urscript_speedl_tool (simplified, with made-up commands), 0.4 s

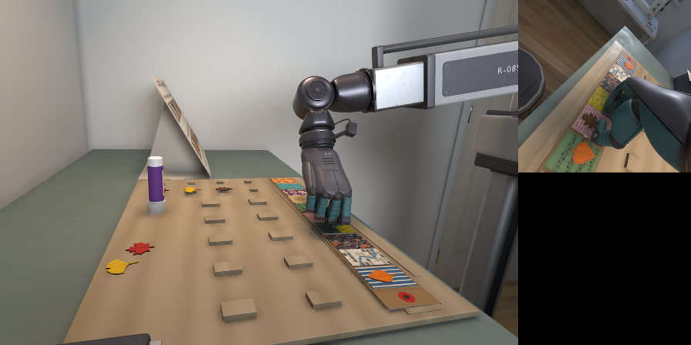R 135 225 516, -4 98 18, 25 19 -95, 13, tips 17 25 104, 17 69 105, 6 37 86, -8 32 78, -18 33 71. Base. Camera 1100, 1 26 97, 100 -5 0

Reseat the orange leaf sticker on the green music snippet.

speedl(in_tool([0.019, 0.001, 0.001, 0.00, 0.00, 0.00]), a=5)
rq_move(217)
set_thumb([0.000, 0.000, 0.000])
set_index([0.000, 0.000, 0.000])
set_middle([0.000, 0.000, 0.000])
set_ring([0.000, 0.000, 0.000])
set_little([0.000, 0.000, 0.000])
set_base([0.000, 0.000, 0.000])
